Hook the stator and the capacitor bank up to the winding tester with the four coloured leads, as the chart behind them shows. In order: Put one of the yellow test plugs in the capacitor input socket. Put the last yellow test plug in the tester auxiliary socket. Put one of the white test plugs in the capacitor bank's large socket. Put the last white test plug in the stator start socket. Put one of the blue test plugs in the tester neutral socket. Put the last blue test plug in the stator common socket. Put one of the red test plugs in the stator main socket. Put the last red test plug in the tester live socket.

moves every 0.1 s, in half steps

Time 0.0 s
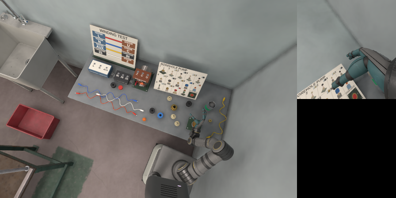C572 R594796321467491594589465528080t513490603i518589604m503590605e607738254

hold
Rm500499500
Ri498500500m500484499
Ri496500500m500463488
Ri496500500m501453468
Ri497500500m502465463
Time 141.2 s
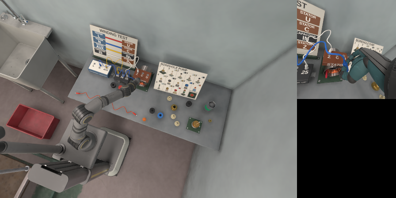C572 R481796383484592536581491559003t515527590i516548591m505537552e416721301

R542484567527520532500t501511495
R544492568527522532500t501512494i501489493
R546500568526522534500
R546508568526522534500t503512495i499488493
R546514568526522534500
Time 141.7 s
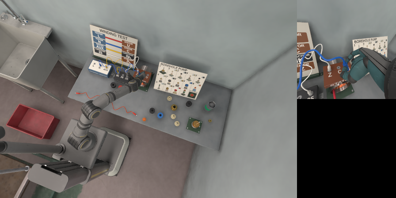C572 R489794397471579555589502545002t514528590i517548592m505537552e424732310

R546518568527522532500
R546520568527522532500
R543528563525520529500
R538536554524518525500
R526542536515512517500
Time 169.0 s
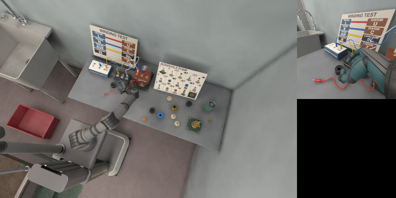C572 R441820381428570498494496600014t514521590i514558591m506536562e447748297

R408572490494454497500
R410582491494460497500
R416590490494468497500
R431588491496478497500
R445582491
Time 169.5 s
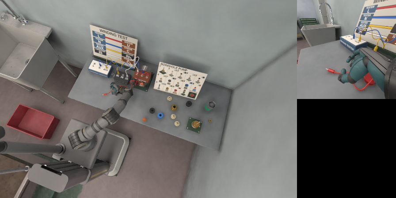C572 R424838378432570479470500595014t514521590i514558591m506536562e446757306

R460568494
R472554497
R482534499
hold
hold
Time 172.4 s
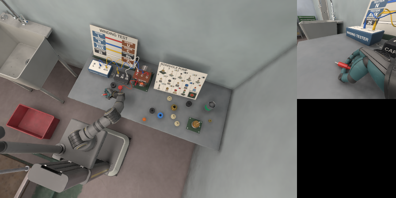C572 R409855376432571480472500596009t515522590i515550591m506537563e447766308

Ri501496500
Ri501495500
Ri500495500
Rt500502500i500499499m500500499
Rt500507498i501496496m500500497
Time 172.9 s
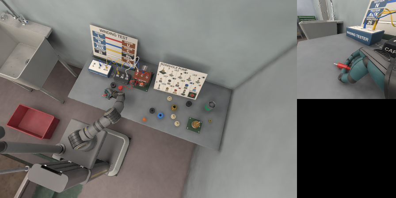C572 R409855376432571480472500596006t515522590i516544592m506537563e447766308

Rt501512496i502492494
Rt500509497m500500497
Ri502491496m500500497
Rt500509496i502490495
Rt501511495i503488493m500500497
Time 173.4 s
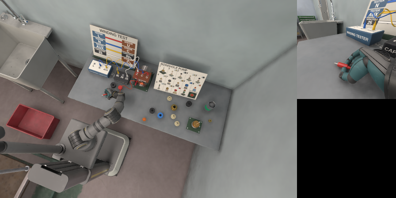C572 R409855376432571480472500596003t515525590i516545592m506538559e447766308

Rt501512494i503487492
Rm500500497
hold
Ri503486492m500500498
R500492500
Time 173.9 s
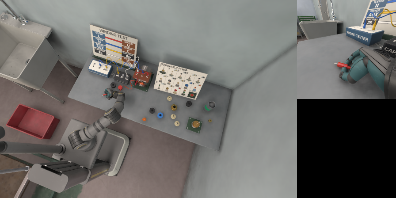C572 R409855376432571480472500596003t515526590i516545592m506538555e447766308

R500476500t501513494m500500498
R497450504499498496500t501511495i503488492m500500498
R497426507499494485500t500507497i502491495
R497412516497488473500i502492495
R496408520497484463500t500508496i502490494
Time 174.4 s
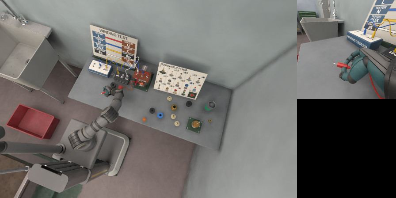C572 R409843377440577477469504595003t514526591i517545593m506538553e444756308

R493408523496480458500t501509496i502489493
R492410523496480456500t502510495i501488492
R491414527497480455500t502512494i502487491
R488420532497482453500t501508496i502490494
R483428544501486453500t501506497i502492495
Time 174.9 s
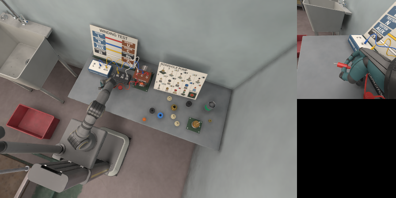C572 R408826383471590469460518590003t515526591i516545593m506538553e428736311

R474438560505490452500
R466450573509492453500
R457460585515494452500
R454468589519496453500i498491494
R454472591521498453500t502508496i498490493
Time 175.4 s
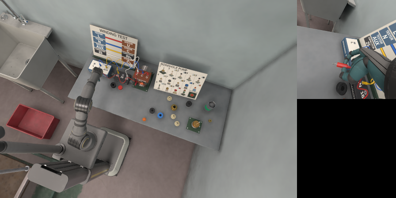C572 R402817399504597475463524590003t514526591i518545593m506538553e411731317

R456474589525498456500t502509495i499489492
R457476587527498456500t502510495i501488492
R459478586528496459500t502512494i502487491
R460484582528496459500t502513494i503486491
R463490578530494459500
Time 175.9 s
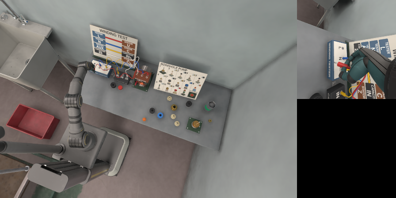C572 R394813417534594493467518593003t516526591i516545592m506538553e395735323

R467498575530490459500
R472504574532488461500t501513494
R474510570530486461500
R477514569530484463500
R477516569530484461500
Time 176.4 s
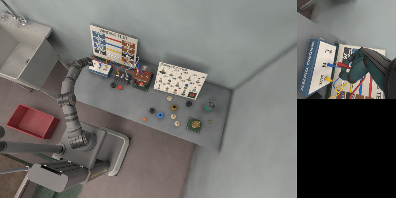C572 R388813433558580516463508592003t516526591i516545593m506538553e380744328

R479516569530484461500
R479518569532484461500
R480528559527486466500
R487552546521488476500
R493568527513492484500
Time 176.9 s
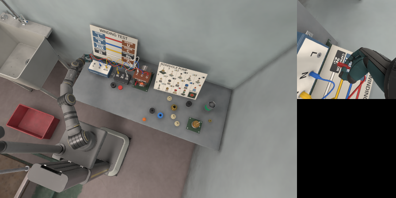C572 R384818446572560535455501589003t516526591i516545592m506538553e371762332

R499570514
R501552504t500509496i502490494
R504530501t500506498i501493496
hold
Rt500506497
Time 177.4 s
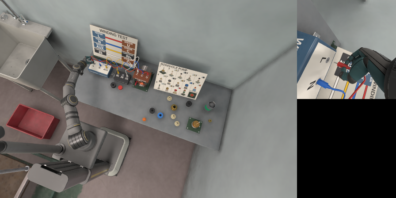C572 R384827448573558538454500589003t515525591i515545593m506538553e371772333

R502500498
hold
hold
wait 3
R504498499
hold
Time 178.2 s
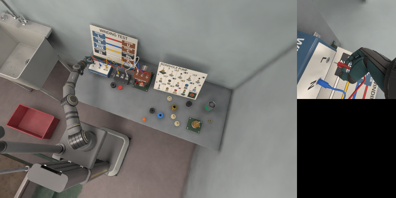C572 R384827447573558538454500589003t515525591i515545593m506538553e371772333

hold
hold
R502502498498502502500
R503506496497502506500
R503514494494504509500
R503518494491504513500
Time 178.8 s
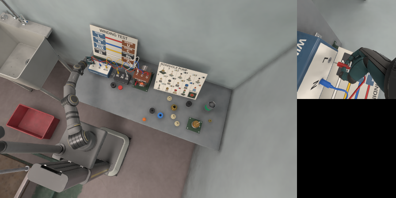C572 R385828447571561535455501589003t515525591i515545593m506538553e372772334

R503518496
R504518499495502507500
R502516498
R502514498
hold
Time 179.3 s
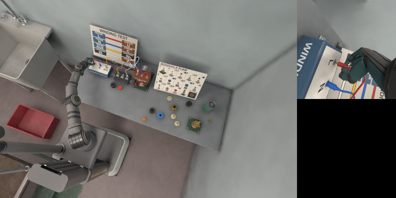C572 R385832447569564532456502590003t515525591i515545593m506538553e375775334

hold
hold
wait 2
R502508498t500509496i502489493
R502514498t500512494i503487491
R502522498t500513493i503485490
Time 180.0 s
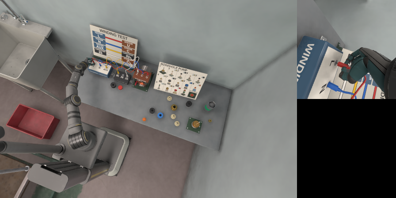C572 R384834446569564533456502590003t515526590i516546593m506538553e375776334

R505526497t501515492i503484488
R505526495t502516492i504482487
R505528495
hold
R503520494t502515493
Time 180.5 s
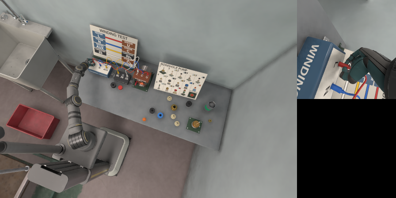C572 R385836446569564533456501590002t514527590i515546593m506538553e375778335

hold
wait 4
R505506497
R502494498
R502490500
hold
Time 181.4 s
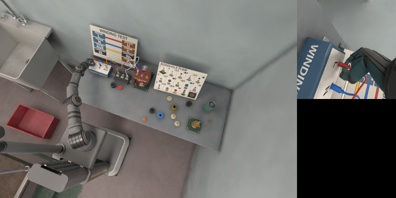C572 R384835447569565532456502590003t515526590i515546593m506538553e375778335

hold
R502494498
Rt501516491i504483487
hold
hold
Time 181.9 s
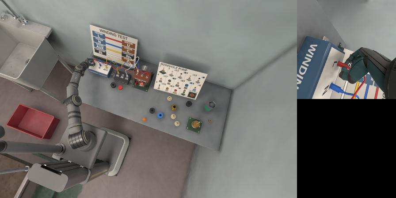C572 R385835447569564532456502590003t516526590i516545593m506538553e375777335

R500496498t500508496i502491494
R500498498t499500500i500499500
Rt500499500i500501500
R498498498t500498500i500501500
R491496494t500498499i500501499
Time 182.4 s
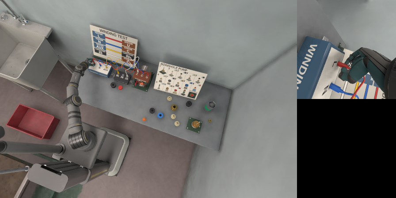C572 R384835447569564533456502590006t516524591i515548594m506538553e375778335

R480492488t500497500i500502499
R465488481t499492500i499512498m500499504
R456486475t499494501i499511499m500500505
R456486475t499498500i499507499m500500505
R461486478t499503500m500500505
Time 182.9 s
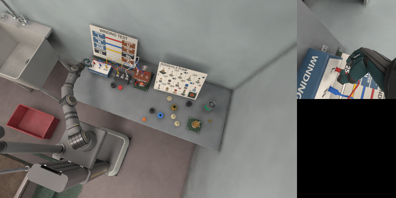C572 R377833443569564533456502590017t515518591i514558592m506537558e369772332

R478492488500502500500m500499504
R489494494m500499503
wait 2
Rm500500501
hold
R500496492t499494500i499506500
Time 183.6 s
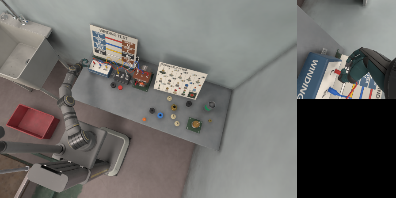C572 R374832442570564532457502590014t514521591i514558592m506536562e367771331

R494490478t498490501i499509500
R486478457t498492500
R478466435
R471458417t499498499
R469452406i500501500
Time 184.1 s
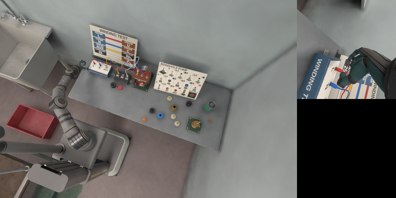C572 R371828433569564533456502590027t512512591i513567592m506536562e357761324

R470452403t501499500
R470452403
R472458411
R477464428
R485476452
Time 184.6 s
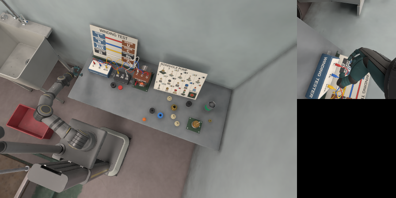C572 R364818414569564533456501590028t513511591i513568592m506536562e345748307

R493486474
hold
hold
hold
hold
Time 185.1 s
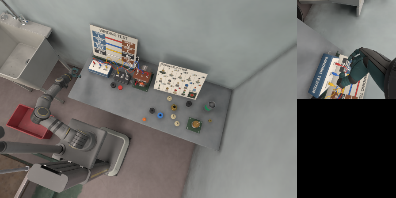C572 R363817411570564532457502590028t513511591i513568592m506536562e344746304

hold
hold
hold
hold
hold
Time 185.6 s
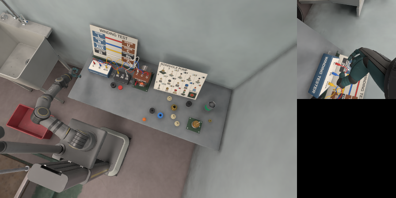C572 R363817411570564532457502590028t513511591i513568592m506536562e344746304

done
